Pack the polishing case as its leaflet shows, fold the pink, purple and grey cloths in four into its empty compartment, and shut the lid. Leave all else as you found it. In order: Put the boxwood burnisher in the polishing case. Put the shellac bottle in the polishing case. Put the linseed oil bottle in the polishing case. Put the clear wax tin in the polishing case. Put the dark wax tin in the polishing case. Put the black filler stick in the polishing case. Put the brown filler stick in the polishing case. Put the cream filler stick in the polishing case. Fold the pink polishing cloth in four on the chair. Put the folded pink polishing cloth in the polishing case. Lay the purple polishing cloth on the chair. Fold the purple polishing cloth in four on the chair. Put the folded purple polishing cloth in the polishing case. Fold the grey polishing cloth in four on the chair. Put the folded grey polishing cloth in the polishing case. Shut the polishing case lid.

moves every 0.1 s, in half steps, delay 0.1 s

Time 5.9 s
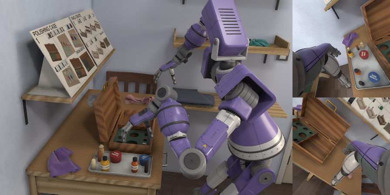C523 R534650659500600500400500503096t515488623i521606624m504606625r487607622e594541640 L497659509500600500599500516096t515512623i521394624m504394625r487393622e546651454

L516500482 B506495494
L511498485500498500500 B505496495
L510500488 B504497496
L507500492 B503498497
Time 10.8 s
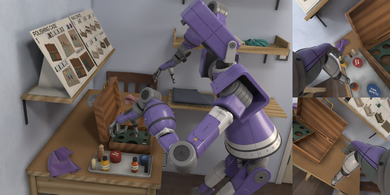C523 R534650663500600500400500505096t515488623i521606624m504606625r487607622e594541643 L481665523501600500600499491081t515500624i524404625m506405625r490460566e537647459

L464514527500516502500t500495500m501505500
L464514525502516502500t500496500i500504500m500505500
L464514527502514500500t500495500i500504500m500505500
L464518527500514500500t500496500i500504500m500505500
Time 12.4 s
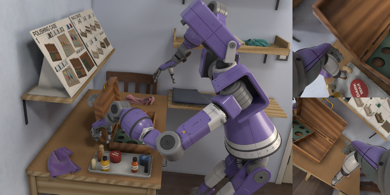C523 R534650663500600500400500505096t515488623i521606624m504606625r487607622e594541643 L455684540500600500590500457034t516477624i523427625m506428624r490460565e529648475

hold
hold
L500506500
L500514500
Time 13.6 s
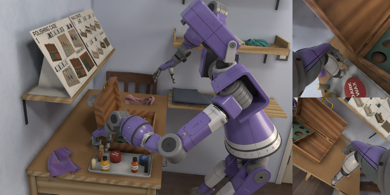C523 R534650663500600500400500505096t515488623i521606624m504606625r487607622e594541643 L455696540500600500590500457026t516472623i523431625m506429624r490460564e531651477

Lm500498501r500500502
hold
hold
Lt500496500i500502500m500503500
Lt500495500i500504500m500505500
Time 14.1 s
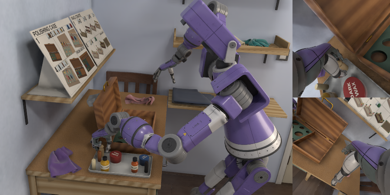C523 R534650663500600500400500505096t515488623i521606624m504606625r487607622e594541643 L455697540500600500590500457036t515479624i523428625m506428625r490460566e531651477

Lt500495500m500505500
Lt500496500i500504500m500505500
Lt500496500i500504500m500505500
Lt499496500i500504500m500505500
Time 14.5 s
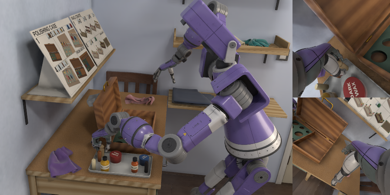C523 R534650663500600500400500505096t515488623i521606624m504606625r487607622e594541643 L455697540500600500590500457024t516473624i523433625m506434625r490460566e531651477

Lt499496500i500504500m500502500
Lt500501500i500504501m500500499
Li500504500
Li500505500
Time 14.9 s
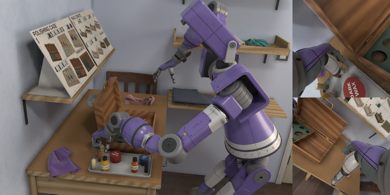C523 R534650663500600500400500505096t515488623i521606624m504606625r487607622e594541643 L455697540500600500590500457021t515472625i523437626m506435625r490460566e531651477

Li500506499
Lt500495499i500501499
Lt500491498i500500499m500502499r500500498
Lt500493499i500499500m500501500r500500497
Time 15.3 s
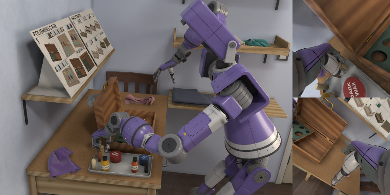C523 R534650663500600500400500505096t515488623i521606624m504606625r487607622e594541643 L455697540500600500590500457019t515472624i524441625m506435625r490460566e531651477

Li500501500m500502500r500500497
Li499503499m500504499r500500497
Lt500495499r500500497
Lt500494498r500500497
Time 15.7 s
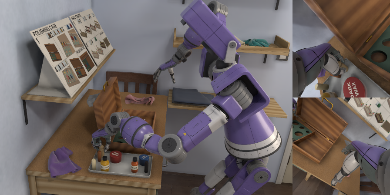C523 R534650663500600500400500505096t515488623i521606624m504606625r487607622e594541643 L455697540500600500590500457018t515470624i523440625m506435625r490460562e531651477

Lt501493498i500503500m500505499r500499497
L500498500
L500492500r500499498
L500482500t500492498i499503499m499505498r500499498
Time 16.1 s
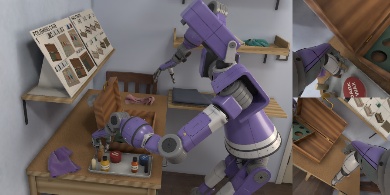C523 R534650663500600500400500505096t515488623i521606624m504606625r487607622e594541643 L455696540500600500590500457017t516470624i524441625m507435626r490459559e531651477

L500464500
L500452500r500499499
L502448500m500505498
L506450502498502500500r500499499
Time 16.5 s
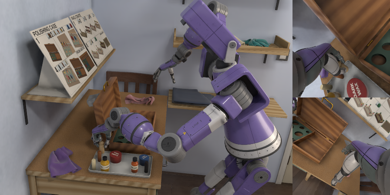C523 R534650663500600500400500505096t515488623i521606624m504606625r487607622e594541643 L455688540500600501590500457016t516470624i523441625m506436625r490458557e529649475

L514454506498506500500t500491498i500503499
L528462512500512500500
L546474521500520500500
L559482529500526498500m500506498
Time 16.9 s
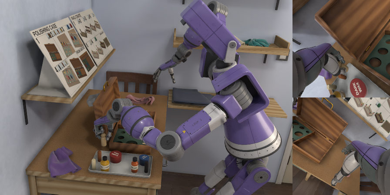C523 R534650663500600500400500505096t515488623i521606624m504606625r487607622e594541643 L460679541499600500587501451016t516470624i524442625m506435625r490457556e529647473

L559490535500528498500
L553494543500528498500
L539498555500526500500e492498516
L527500566500524500500
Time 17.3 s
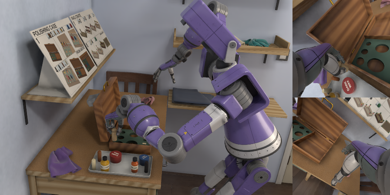C523 R534650663500600500400500505096t515488623i521606624m504606625r487607622e594541643 L472677549500600500575500434016t516470624i524442625m506435625r490457556e529648474

L517500572500522498500
L509504576500522498500
L507504580502522500500
L507504578502522500500
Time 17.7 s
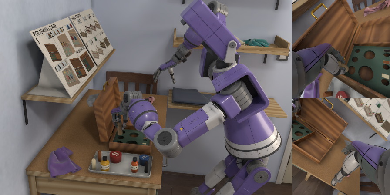C523 R534650663500600500400500505096t515488623i521606624m504606625r487607622e594541643 L475677566500600500563499422016t516470624i524442625m506435625r490457556e525647485

L507502578500522502500
L507504578500522502500
L507508572500520500500
L505510566500520500500
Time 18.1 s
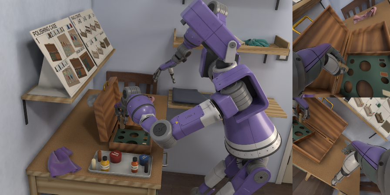C523 R534650663500600500400500505096t515488623i521606624m504606625r487607622e594541643 L477678583500600500549500413016t516470624i524442625m506435625r490457556e523645499

L503518550502514500500
L499528532502506500500
L498536512500502500500
L496536504
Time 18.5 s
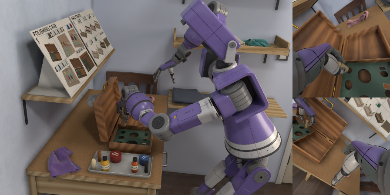C523 R534650663500600500400500505096t515488623i521606624m504606625r487607622e594541643 L478683592500600500541500409016t516470624i524442625m506435625r490457556e523645506

L496528500t499491498m500507497
L498518500
L498508500
hold
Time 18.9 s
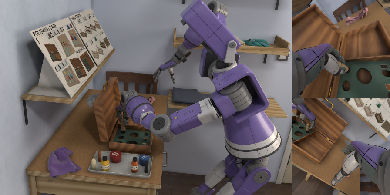C523 R534650663500600500400500505096t515488623i521606624m504606625r487607622e594541643 L477689592500600500541500409016t515470625i524442625m506436625r490457556e524646507

hold
L500500500
L500502500
L500504500
L500508502
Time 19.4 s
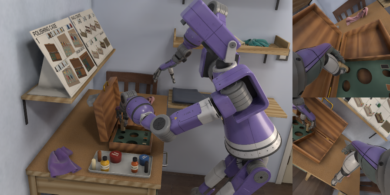C523 R534650663500600500400500505096t515488623i521606624m504606625r487607622e594541643 L477689592500600500541500409016t515470625i524442625m506436625r490457556e524647507

L500512502
L500514502
L500512500
L500512500
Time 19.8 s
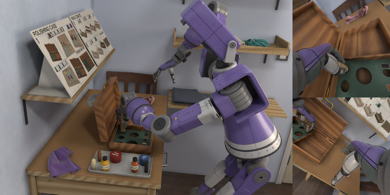C523 R534650663500600500400500505096t515488623i521606624m504606625r487607622e594541643 L477692593500600500541500409016t515470625i524442625m506436625r490457556e525647508

L500512500
L500512500
L500510500
L500508500
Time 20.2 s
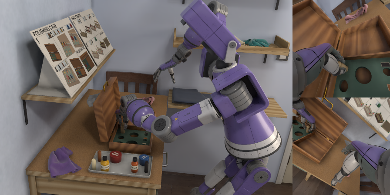C523 R534650663500600500400500505096t515488623i521606624m504606625r487607622e594541643 L477694592500600500541500409016t515470625i524442625m506436625r490457556e526648508

hold
L500502500
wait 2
Lt500495499i500501500m500503499
Lt500499500i500501500m500501500
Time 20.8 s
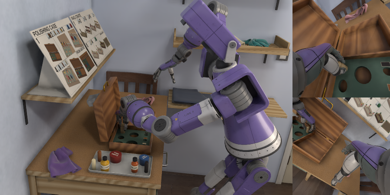C523 R534650663500600500400500505096t515488623i521606624m504606625r487607622e594541643 L477695593500600500541500409016t515470625i524442625m506436625r490457556e526648508

Lt500501500i500499500m500499500
Lt500502500i500498500m500498500
Lt500502500i500497500m500498500
Lt500502500i500497500m500497500
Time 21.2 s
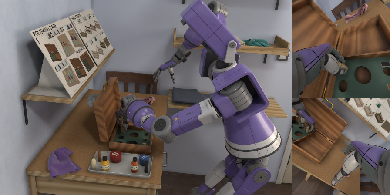C523 R534650663500600500400500505096t515488623i521606624m504606625r487607622e594541643 L477695593500600500541500409020t515472625i524440625m506434625r490457556e526648508

Lt500506500i500490500m500493500r500502504
Li500490500m500495500r500501505
Lm500498500r500501505
Lr500501505
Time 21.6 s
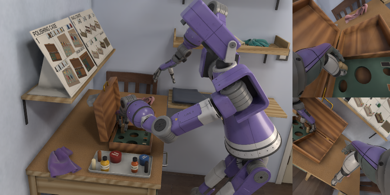C523 R534650663500600500400500505096t515488623i521606624m504606625r487607622e594541643 L477695593500600500541500409033t515477625i524430625m506428625r490458560e526648508

Lr500501505
Lr500501504
hold
hold
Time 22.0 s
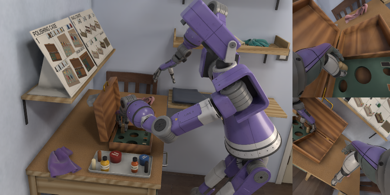C523 R534650663500600500400500505096t515488623i521606624m504606625r487607622e594541643 L477695593500600500541500409035t515478625i524429625m506428625r490460566e526648508

L500492500
L500482500
L500468500
L500456500e486482490
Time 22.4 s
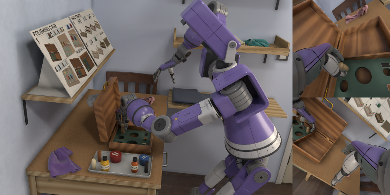C523 R534650663500600500400500505096t515488623i521606624m504606625r487607622e594541643 L477691593500600500541500409035t515478625i524429625m506428625r490460566e525647508

L500450498
L502452492
L507462468
L513474440
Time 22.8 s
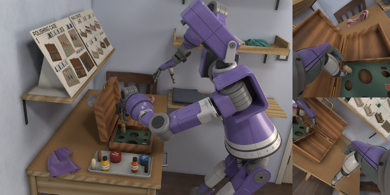C523 R534650663500600500400500505096t515488623i521606624m504606625r487607622e593541643 L478681590500600500541500409035t515478625i524429625m506428625r490460566e522644503

L517486416
L520494408t500499500
L522496404
L524496402
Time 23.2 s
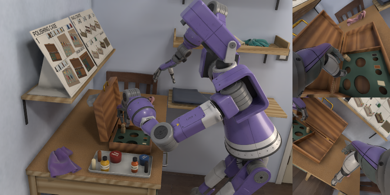C523 R534650663500600500400500505096t515488623i521606624m504606625r487607622e593541643 L481679570499600500541500409034t515478625i524429625m506428625r490460566e525647485

L524496400
L522496400e534492409
L522496402
L522496402
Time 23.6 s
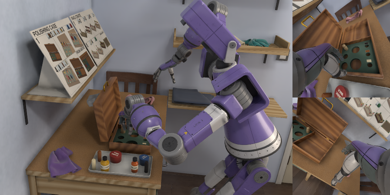C523 R534650663500600500400500505096t515488623i521606624m504606625r487607622e594541643 L486678549499600500541500409034t515477625i524429625m506428625r490460566e532646465

L522496404
L522498404
L522502408
L521506416
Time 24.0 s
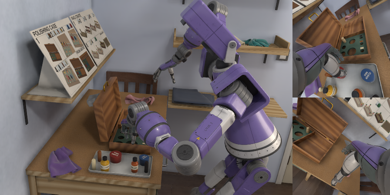C523 R534650663500600500400500505096t515488623i521606624m504606625r487607622e594541643 L490677528500600500541500409034t515477625i524429625m506428625r490460566e543643448

L521514432
L521522448
L517528464
L514530474
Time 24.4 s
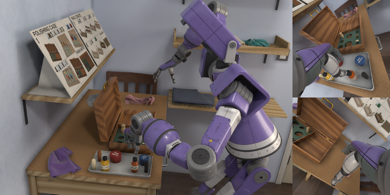C523 R534650663500600500400500505096t515488623i521606624m504606625r487607622e594541643 L495681516500600500541500409034t515477625i524429625m506428625r490460566e552640439

L508528486500500500500
L502526494
L500526498
L500524500
